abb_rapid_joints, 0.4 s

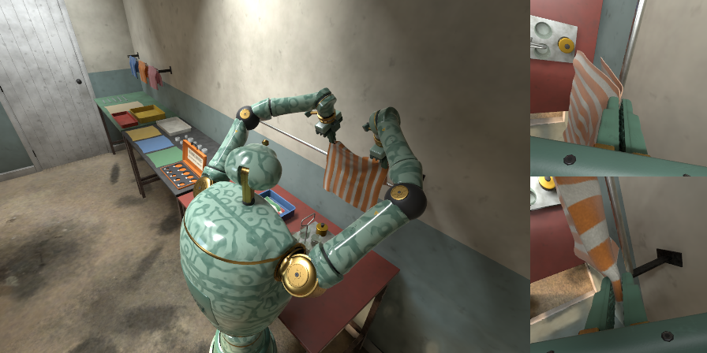R joints 139 24 -105 72 -107 106 -76, 558 -155 597, 47 -2 -88, 88 -2 47, 10. L joints 144 12 -117 64 -90 97 -76, 567 95 598, 47 0 -88, 88 -3 47, 3. Torso joints 399. Base. Camera -332 -506 1084, 55 63 -55, 76 -65 2
T_ROB_R: MoveAbsJ [139.2,23.6,-105.0,72.4,-107.3,106.5,-76.1], vmax, fine, tool0;
T_ROB_R: g_MoveTo 10.3;
T_ROB_L: MoveAbsJ [144.1,11.7,-117.2,64.1,-89.9,96.6,-76.2], vmax, fine, tool0;
T_ROB_L: g_MoveTo 2.6;
Set_torso [399.0];
Set_base [0.0,0.0,0.0];

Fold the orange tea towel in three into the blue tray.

T_ROB_R: MoveAbsJ [140.5,26.2,-105.0,79.3,-105.3,110.3,-74.1], vmax, fine, tool0;
T_ROB_R: g_MoveTo 0.0;
T_ROB_L: MoveAbsJ [146.0,15.0,-116.5,72.4,-88.2,99.2,-73.2], vmax, fine, tool0;
T_ROB_L: g_MoveTo 0.2;
Set_base [-0.1,0.0,0.0];
